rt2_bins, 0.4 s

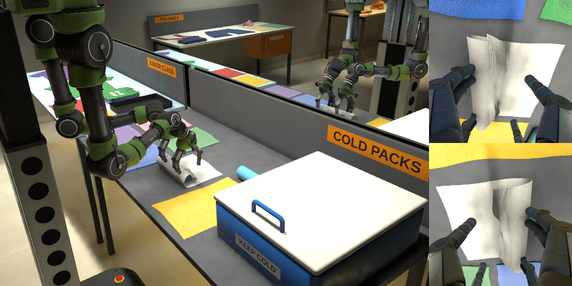R 470 -70 864, 0 0 -100, -100 -1 0, 85, tips 0 -52 145, 12 50 147, -12 50 147. L 474 60 864, 0 0 -100, 100 1 0, 85, tips 0 52 145, 12 -50 146, -12 -51 147. Base. Camera -240 -1343 1644, 50 75 -42, 82 -57 -4

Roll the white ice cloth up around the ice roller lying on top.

0 147 128 128 128 128 128 83 128 128 128 128 128 128 128 128 128 147 129 128 128 128 128 83 128 128 128 128 128 128 128 129 128 128 128 128
